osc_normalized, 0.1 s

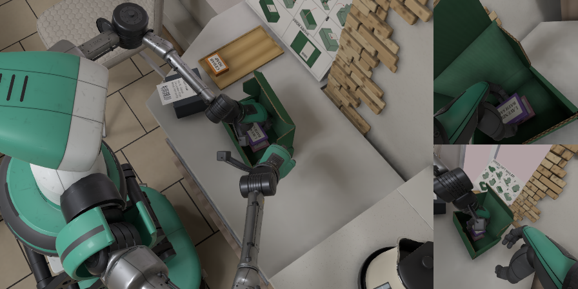R 475 -159 917, 1 14 -99, 89 44 7, 45, tips 15 17 124, 24 77 125, 6 77 125, -10 40 66, -22 39 60. L 538 6 778, -1 1 -100, -100 4 1, 50, tips 15 -12 125, 24 -77 125, 7 -77 125, -10 -42 56, -22 -42 51. Base. Camera 186 -527 2041, 16 39 -90, 88 -48 -5

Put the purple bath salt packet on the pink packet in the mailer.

[0.000, 0.000, 0.000, 0.000, 0.000, 0.000, 0.05, 0.000, 0.000, 0.000, 0.000, 0.000, 0.000, 0.000, 0.000, 0.000, 0.000, 0.000, 0.000, 0.000, 0.000, 0.000, 0.001, -0.003, -0.048, 0.000, 0.000, 0.000, 0.26, -0.003, 0.045, 0.007, 0.002, -0.022, 0.004, 0.001, -0.022, 0.007, 0.000, 0.000, 0.000, 0.000, 0.000, 0.000, 0.000, 0.000, 0.000]
